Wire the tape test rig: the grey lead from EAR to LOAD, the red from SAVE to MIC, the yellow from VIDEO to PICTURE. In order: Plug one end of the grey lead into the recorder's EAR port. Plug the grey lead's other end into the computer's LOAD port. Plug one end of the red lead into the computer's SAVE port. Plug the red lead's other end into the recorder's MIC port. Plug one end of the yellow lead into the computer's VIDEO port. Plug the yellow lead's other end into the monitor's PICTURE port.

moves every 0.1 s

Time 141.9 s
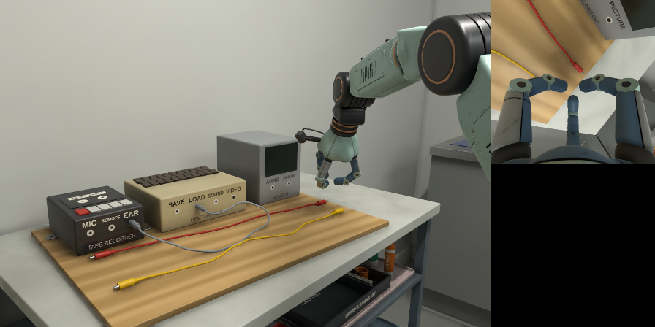C514 R550575495490593536565478573022t500482632i516510632m483510632e572500389

R497502501500517502500
R497502501500517502500
R496502501500517502500
R496503501501517502500
R496504502502517501500
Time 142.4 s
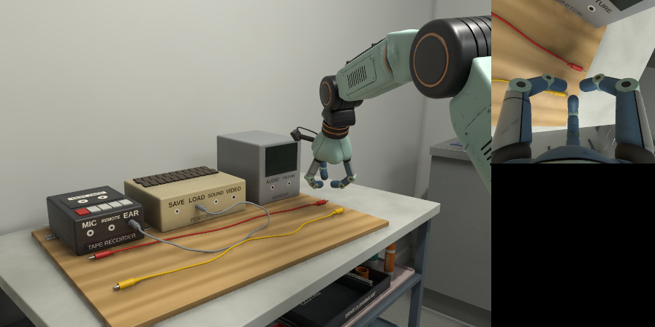C514 R548576496498592538586481548023t500481633i517510632m483510633e570501390

R496505502502517501500
R495505502502517501500
R496504503502517501500
R495504503502517501500
R495505502502517501500
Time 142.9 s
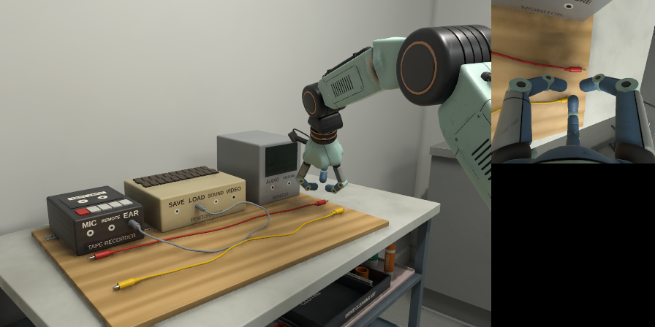C514 R546578497510591540597482517023t500481633i517510632m483510633e566504391

R496505502502518501500
R496504503502517500500
R496505503501517500500
R495505503502517501500
R495505502502517501500
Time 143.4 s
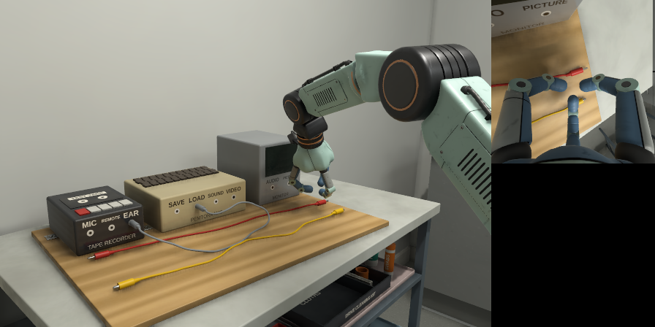C514 R544581498522590538597483484023t500481633i517510632m483510633e562510395

R496504502502517501500
R496505503502517501500
R496505503502517501500
R496504503502517500500
R497504502501514500500
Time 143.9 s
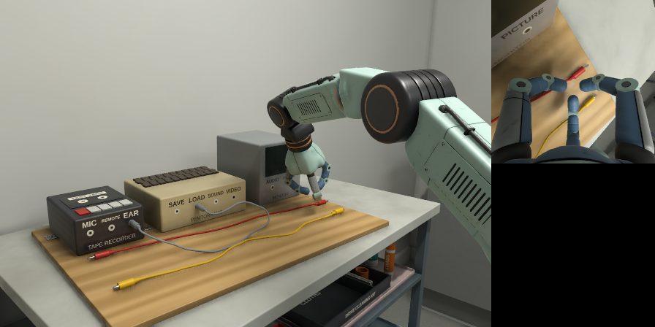C514 R542583500532589532587486453023t500481633i517510632m483510633e557519401

R497503502501510500500
hold
R499501500500501500500
hold
hold
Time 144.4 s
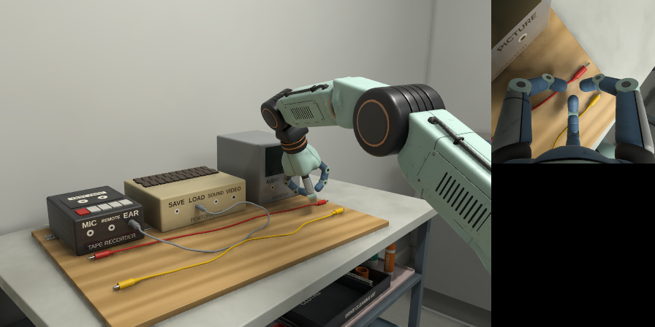C514 R542584500535589530582486445023t500481633i517510632m483510633e556523403

R507505504
R512511508
R512514508
R508512506500499500500
R504511503
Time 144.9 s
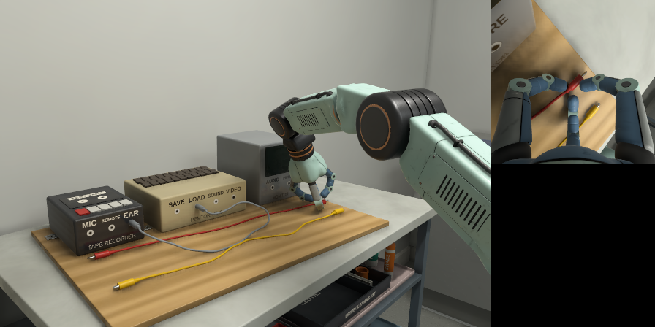C514 R546589503535589530583486446023t500481633i517510632m483510633e557525405

R501509501
R500505500
hold
hold
Rt500505500i496498500m502497501
hold
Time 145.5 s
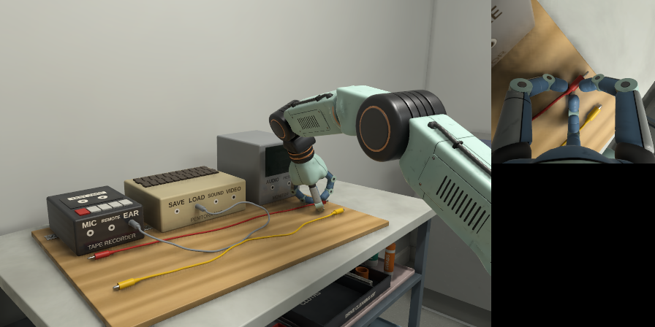C514 R546590503534589529583486446018t500484633i515509633m486509632e557526405

Rt500505500i496497500
Rt500504500i496497500m503497501
Rt500504500i496497500
Rt500499500i496498500m504497500
Rt500499499i496498500m504497499
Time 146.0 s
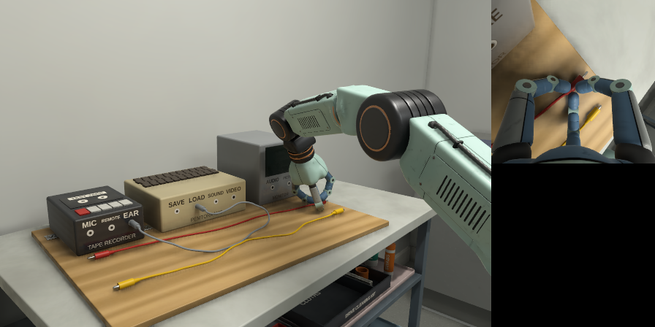C514 R546590503535589530583486446010t500487633i511506632m489507633e557526405

Rm504497499
Ri496498501m502498500
Ri500501501m501500500
Rt500502499i497499499m503498498
Rt500504497i495498496m506497495
R500503500t500505497i493496496m508495494
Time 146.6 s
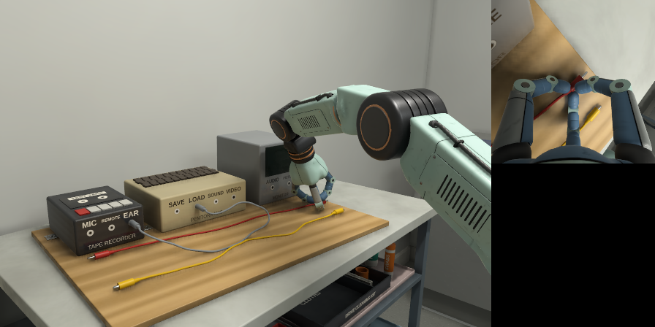C514 R546590503535589530583486446008t500487632i510505631m490506633e558525405

R500496500t500505497i494497497
R500488501i498499500m506495495
R500483500i498500500m504495497
R500485500t500503499i499500501m504496497
R500491500
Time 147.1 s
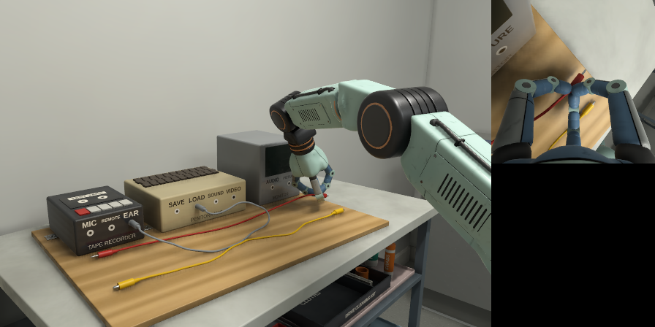C514 R547585503535589530583486446003t500488631i506503629m492506632e558525405

Rt500503499i499500500
hold
hold
R499491494
R497481487500499500500
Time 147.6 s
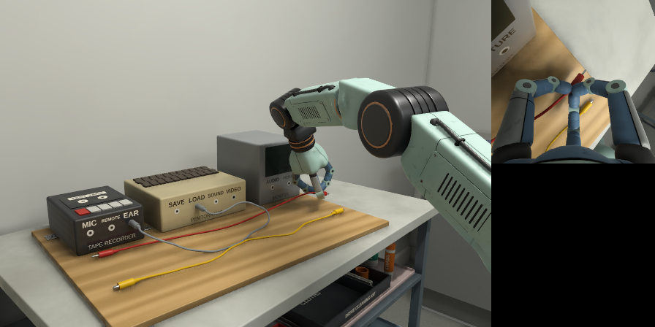C514 R546583503535589530583486446003t500489632i506503630m492506632e558523404

R491473479501495500500
R484473473501490500500
R475483471502482500500
R467494471503476500500
R464500472503474499500t500504498i497499499m506495496
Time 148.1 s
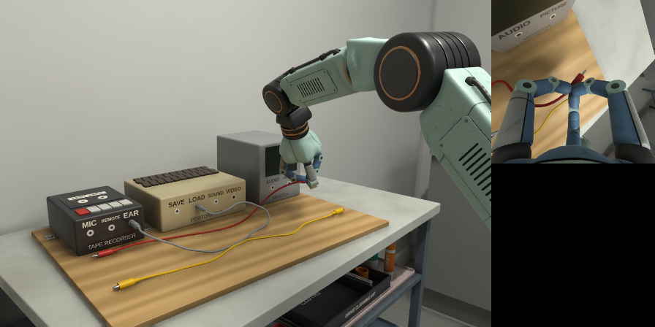C514 R535573489525588541594487469003t500489632i506503630m492506632e558504387

R464500473503473499500t500505497i497499498m507495495
R464501473503473500500i496498498
R465501473503474500500t500505497m507494494
R464501473503473500500
R464500473503472500500t500505497
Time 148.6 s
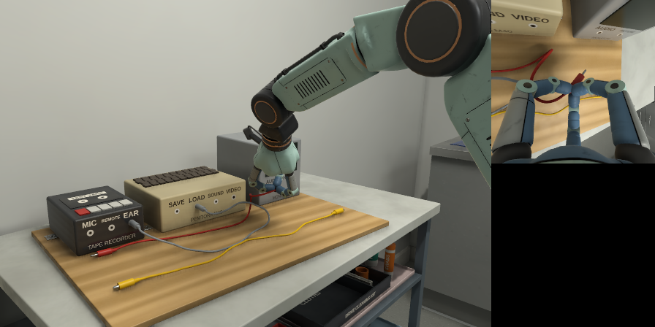C514 R515573474502584554597486518002t500489632i505502630m492506633e560493373

R464500473503472500500
R465501473503473500500
R464501473502473500500
R465501475502474500500
R467502477503476500500
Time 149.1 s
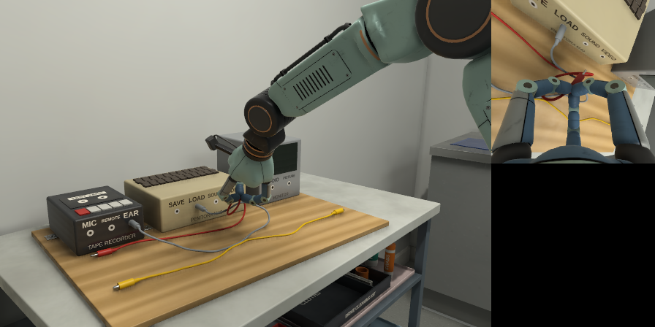C514 R494573460475581553576483563002t500489632i505502630m492506633e562489366

R469503479503478500500
R471506485501484500500
R473509491500490500500
R475511495i497499499m507495495
R478513497t500504498i498500500m505495496
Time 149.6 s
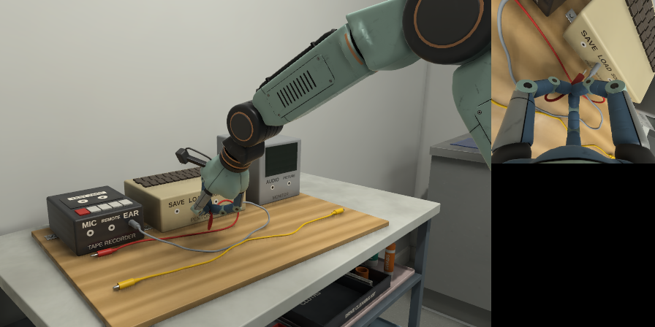C514 R479577452462580547557480580002t500489632i505502630m492506633e558491367

R481512499
R484510499m506495496
R491505499
R497501500501499500500
R500500500
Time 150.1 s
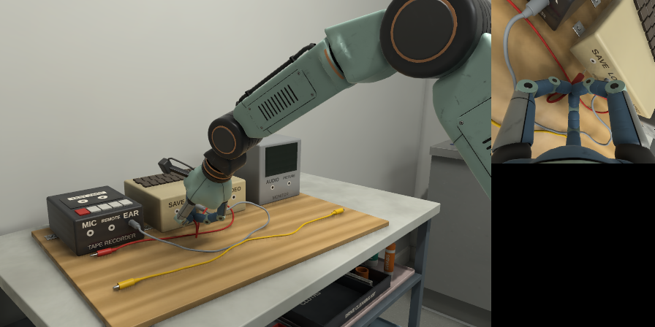C514 R472581452462580547557480580002t500489633i506502630m493506634e553494370

hold
R500500501
R498499503
R495498506
R493498507
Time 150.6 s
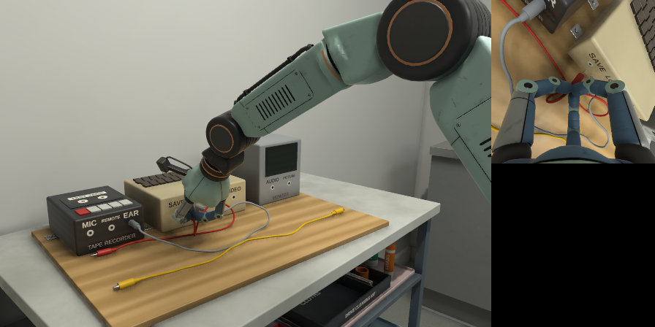C514 R470581454462580547557480580002t500489633i506502630m493506634e552495370

R494498507
R496500505
R499503504
R500503504
R500502503
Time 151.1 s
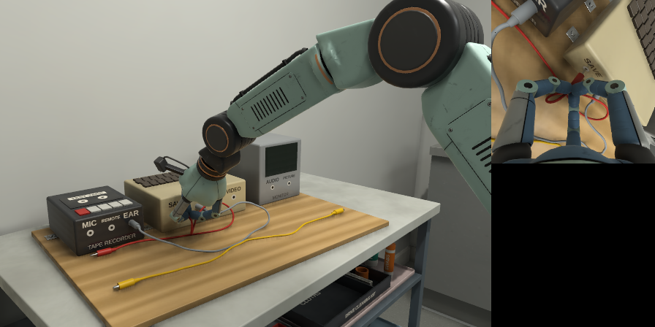C514 R469581456462579547557480580002t500489633i506502630m493506634e551497372

R499502502
R498501503t500505497i497499498
R497500504i496499498m507494494
R497499503i497499499m506495495
Ri497499498m507494494
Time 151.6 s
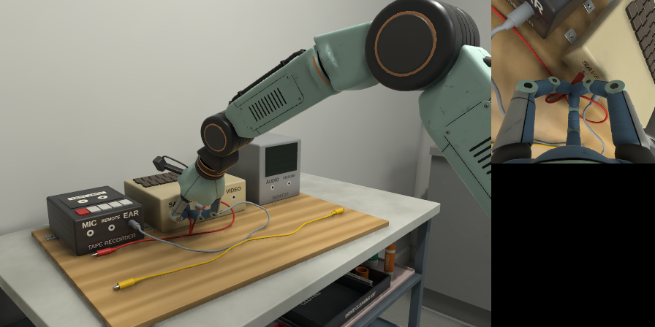C514 R468581457462579547557480580002t500489633i505502630m493506634e550498373

Rt500506497i496498498
Rt500506496i495498497m508494493
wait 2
R498501503
R496501504
R495501505
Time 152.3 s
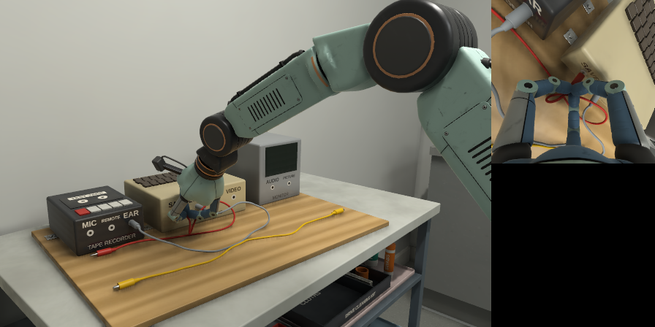C514 R467581458462580547557480580002t500489633i505502630m492506634e549499374

R495500506
R495500507
R495501506
R495501505
R495501506
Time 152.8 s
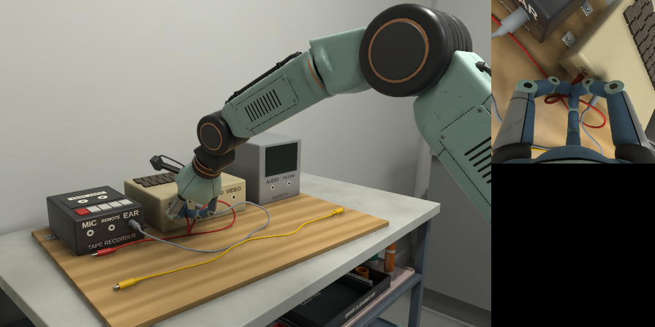C514 R466581459462580547557480580002t500489632i504502630m491506634e548500375

hold
hold
R498501503
R500501500
R502501498
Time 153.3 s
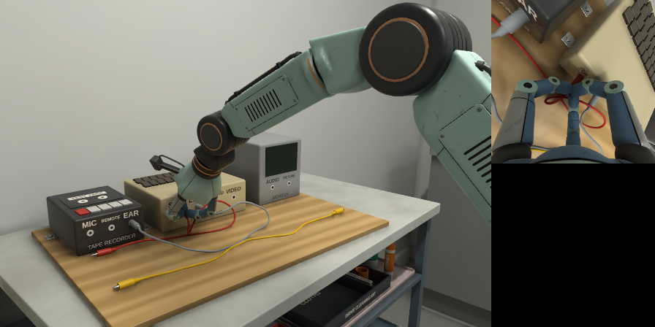C514 R466581459462579547557480580002t500489632i504502630m491506634e548499374

R503501497
R502500497t500505497i497499498m508494494
R501500498i497499499m507494495
Ri496498498m507494494
Rt500506496m508493493
Ri495498497
R500500500t500500498i501501499m502497495
R499500501t500490500i511507501m491503498
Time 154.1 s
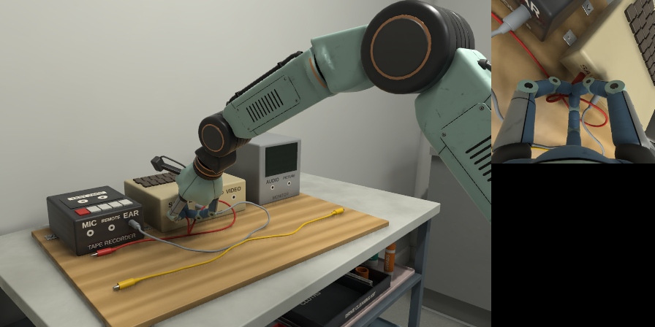C514 R467581458462579547557480580001t500490632i506502630m493506634e549499374

Rt500483500i518511502m484507499
Rt500484502i517510503m483508501
Rt500491500i513508502m489506501
R500498500t500497500i513507503
R504497495t500499500i513507504
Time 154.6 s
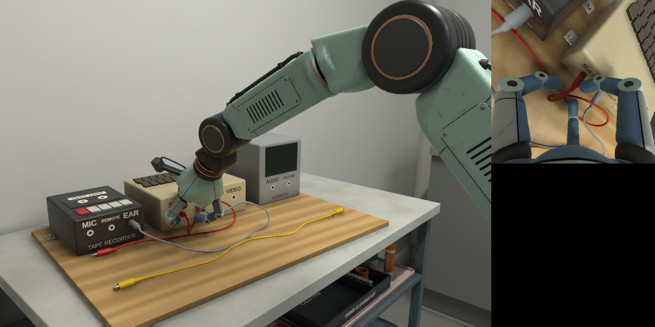C514 R467582458462579547557480580035t500473633i517510630m476514633e549499374

R510494489i514507504
R513487484i506503502
R513479484i498499500
R511479487i495498499
R507484490
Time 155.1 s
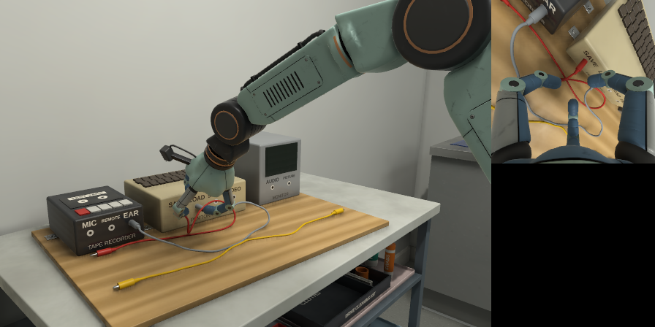C514 R473574450462579547557480580042t500472633i527515633m476514633e556491367

R503490495
Ri499499500
hold
hold
Rt500514502i493496503m507496503
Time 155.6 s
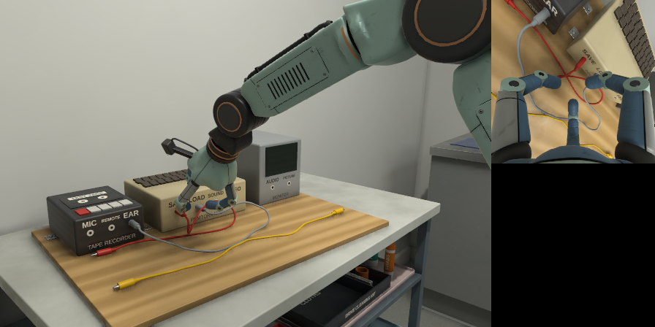C514 R474571449462579547557480580040t500472633i524514633m476514633e557490365

Rt500513503
Rt500519496i493496503m507496503
Rt500521489i493496502m507496502
Rt500521488i495497502m505497502
Rt500519486i497498503m503498503
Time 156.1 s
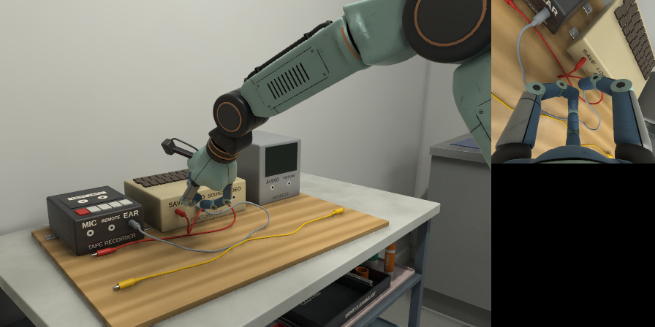C514 R474571449462579547557480580009t500504624i515508638m485508638e557490365

Rt500517484i500500504m500500504
Rt500515484i502501504m498501504
Rt500514486i504502504m496502504
Rt500511489i504503504m496503504
Ri504503504m495503504
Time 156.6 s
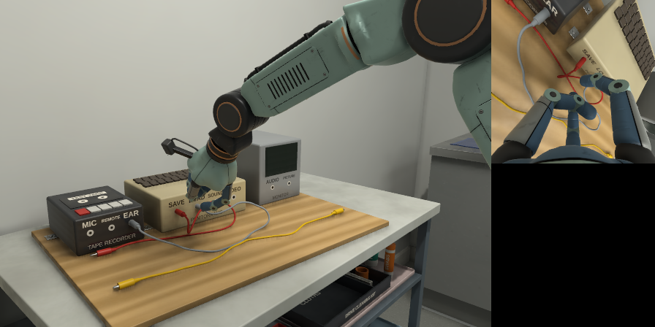C514 R474571449462579547557480580030t500526603i519511644m482511644e557490365

Ri503502503
R500500499t500501500i502501502m498501502
R497500496501496498500t500501501
R492501492503491495500
R487501488505486491500
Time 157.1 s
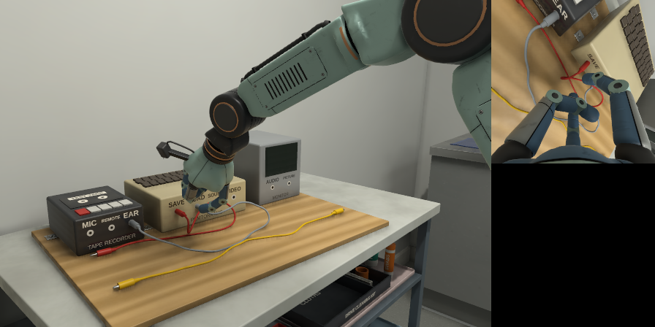C514 R472572447462580546548475584036t500528602i521512647m479512647e557490365

R484501484506482489500
R483502482507479487500
R482503481508477487500
R480502480508477487500
R480502480507478487500
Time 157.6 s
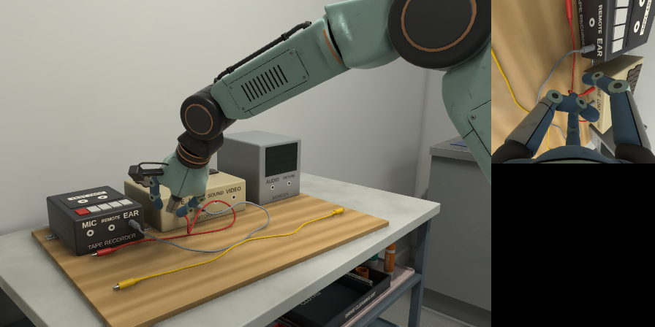C514 R462572436464583542503456590036t500528602i521512647m479512647e552492364

R481502481507478487500
R481502481507477486500
R481502481508477486500
R481503482507478488500
R477507487506483490500
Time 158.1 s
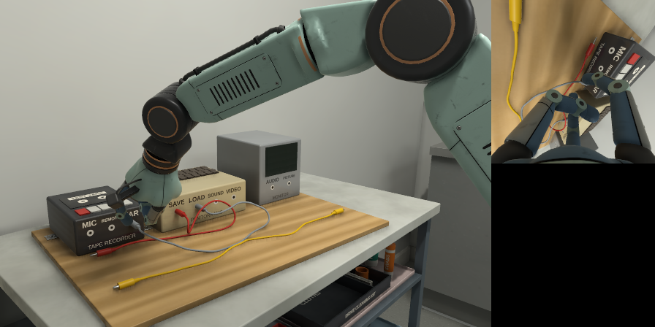C514 R451574426467586539456449574036t500529602i521512647m479512647e546495363

R473511494505487492500
R471516502502493496500
R473517508500497499500
R477515509500499500500
R483511506
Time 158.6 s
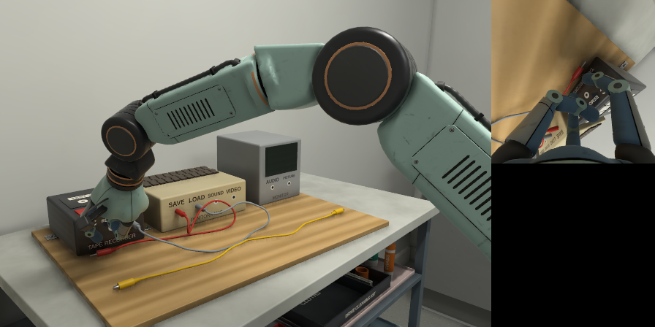C514 R437582428469587539445451568036t500529602i521512647m479512647e533507367

R491505503
hold
hold
hold
R495506505
R491512510
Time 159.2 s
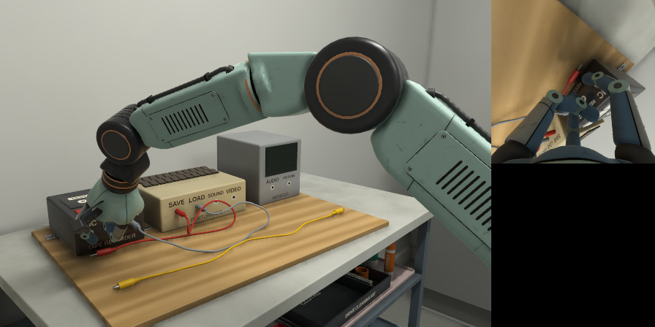C514 R435583430469587539446450568036t500529602i521512647m479512647e530510368

R491516509
R495514505
R500510500
R504507496
R506504493500499500500
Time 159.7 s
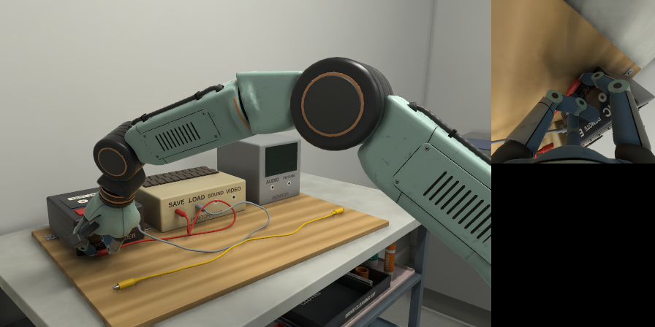C514 R433590432469587539446450567036t500528602i521513647m479513647e528514369

R507502490
R508502488500501500500i501497499m499497499
R509501487500503500500i501495499m499495499
R510501486500505500500i501493499m499492499
R509501486499506499500i500493499m499492499
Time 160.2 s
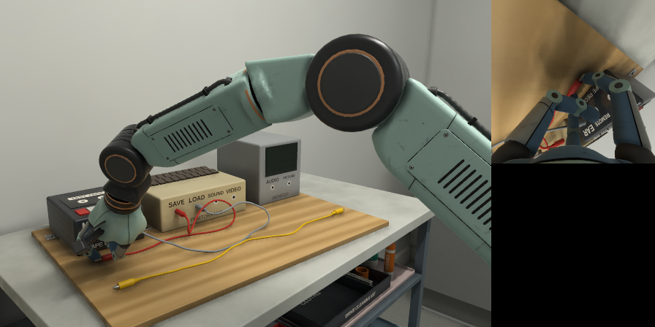C514 R438590426469586541449449569037t500529602i522512646m478513646e531508366

R509502485499507499500m500492499
R509502485500508499500i498497500m501494500
R509502485500508499500i498499500m502496500
R509503485499508500500i497501500m503498500
R509502486499508500500i497503501m503499500
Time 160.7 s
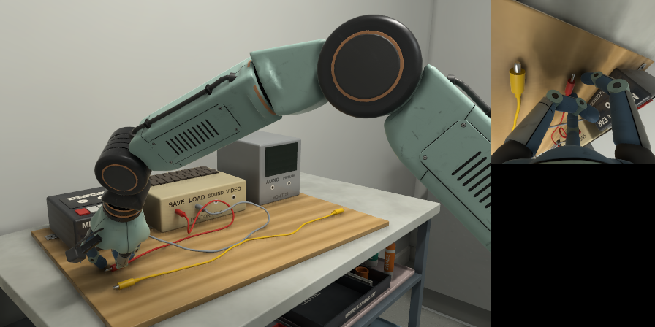C514 R443590418475586545459449576035t500529602i521511647m479513647e533504362

R508499487499507499500i498503500m502498499
R506492492i502500500m498499500
R504484497m497499499
R506483498i502499500m498501500
R508486497
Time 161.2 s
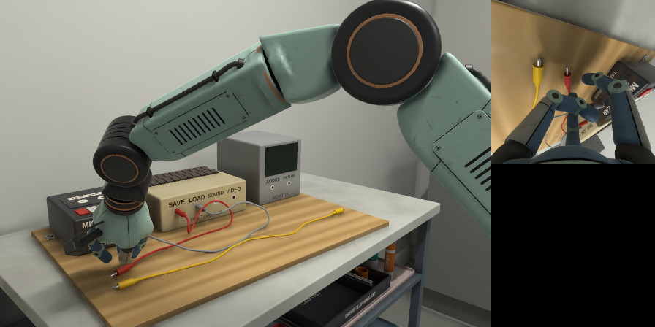C514 R446585414479587545463450578036t500528602i521512647m478511646e536500359

R506492498
hold
R500500500
hold
R500500500t500489512i510506496m490506496
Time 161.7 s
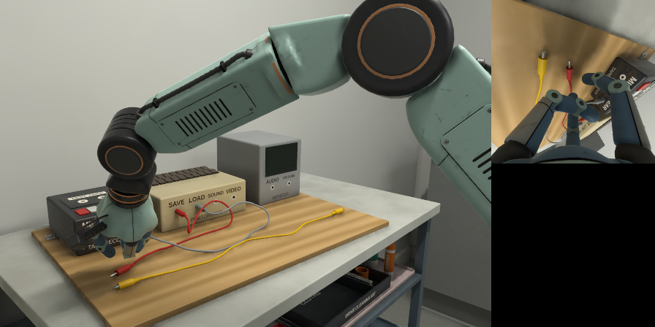C514 R448583414479587545463450578036t500528602i521512647m478512647e538499359

R500500501498496500500t500463528i506504486m494504486
R501500503495491500500t500455528
R501500504493488500500i499499491m501499491
R501500504492486500500i494496497m506496497
R501500504492485500500i495497499m510494499
